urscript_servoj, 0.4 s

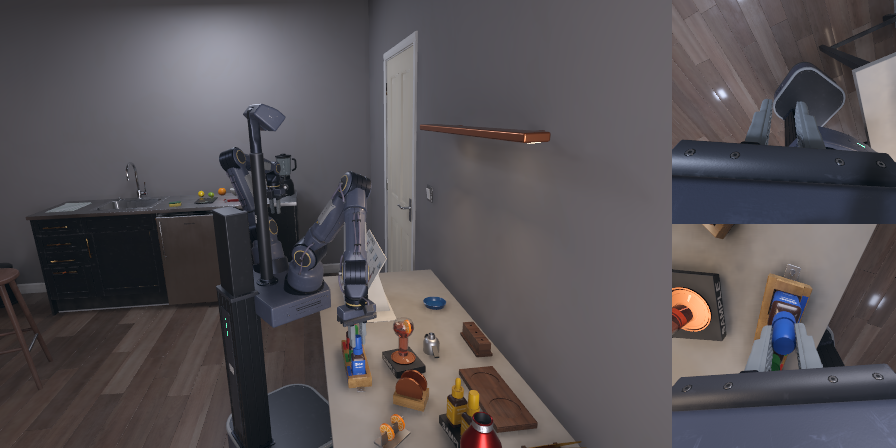R joints 59 21 -56 104 33 48 -29, -22 -590 135, 0 0 -100, -99 17 0, 23. L joints 33 -17 1 111 -17 75 0, 240 409 329, 1 0 -100, 50 -87 0, 25. Torso joints 576. Base. Camera -708 -1471 808, 56 79 -26, 81 -58 -4
servoj([1.0276, 0.3705, -0.9724, 1.8190, 0.5790, 0.8437, -0.5110]) # right
rq_move(202) # right
servoj([0.5809, -0.3026, 0.0126, 1.9394, -0.2935, 1.3170, -0.0020]) # left
rq_move(197) # left
set_torso([0.576])
set_base([0.000, 0.000, 0.0000])

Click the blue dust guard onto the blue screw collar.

servoj([1.0219, 0.3637, -0.9777, 1.8168, 0.5701, 0.8514, -0.5041]) # right
rq_move(252) # right
servoj([0.5811, -0.3020, 0.0118, 1.9404, -0.2935, 1.3154, -0.0025]) # left
set_base([0.000, 0.000, 0.0003])
